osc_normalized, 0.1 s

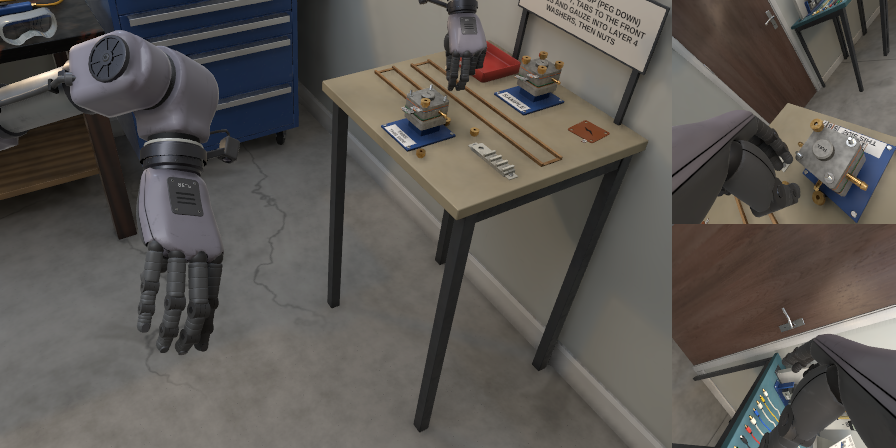R 339 -368 291, -13 -48 -87, 90 -42 10, 96, tips 15 -12 123, 26 105 124, 5 106 125, -16 106 122, -40 102 103. L 289 548 118, -1 0 -100, -61 80 0, 24, tips 15 -27 124, 22 -66 125, 5 -67 125, -11 -40 66, -27 -38 60. Base. Camera 700 -662 797, -37 65 -66, 86 52 3

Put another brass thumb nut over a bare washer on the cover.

[0.000, 0.000, 0.000, 0.000, 0.000, 0.000, -1.00, 0.000, 0.000, 0.000, 0.000, 0.000, 0.000, 0.000, 0.000, 0.000, 0.000, 0.000, 0.000, 0.000, 0.000, 0.000, 0.009, 0.042, -0.074, 0.002, -0.002, 0.207, 0.49, 0.000, 0.000, 0.000, 0.000, 0.000, 0.000, 0.000, 0.000, 0.000, 0.000, 0.000, 0.000, 0.000, 0.000, 0.000, 0.000, 0.000, 0.000]
